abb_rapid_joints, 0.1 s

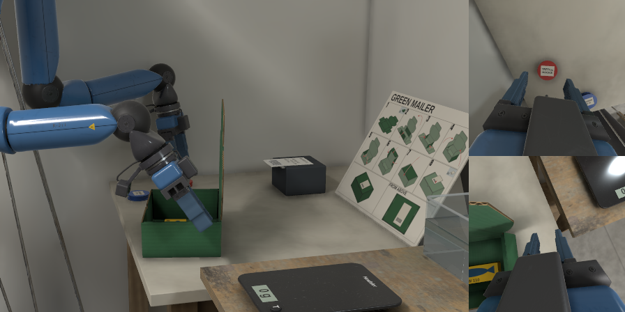R joints 10 -23 118 -3 -60 -6, 418 -285 959, 56 -15 -81, -8 -99 12, 34. L joints 28 -7 105 9 -91 -48, 401 346 922, 19 -7 -98, -35 -94 0, 74. Torso joints 830. Base. Camera 326 -1530 1379, 12 97 -23, 99 -12 0
T_ROB_R: MoveAbsJ [9.7,-22.6,118.4,-3.4,-60.3,-6.3], vmax, fine, tool0;
T_ROB_R: g_MoveTo 33.9;
T_ROB_L: MoveAbsJ [27.8,-6.6,105.1,8.8,-90.7,-47.6], vmax, fine, tool0;
T_ROB_L: g_MoveTo 73.9;
Set_torso [830.2];
Set_base [0.0,0.0,0.0];

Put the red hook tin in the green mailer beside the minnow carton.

T_ROB_R: MoveAbsJ [9.6,-22.5,118.4,-3.5,-60.3,-6.2], vmax, fine, tool0;
T_ROB_L: MoveAbsJ [27.1,-6.0,101.3,8.8,-87.5,-47.9], vmax, fine, tool0;
T_ROB_L: g_MoveTo 68.9;
Set_base [0.1,0.0,0.0];
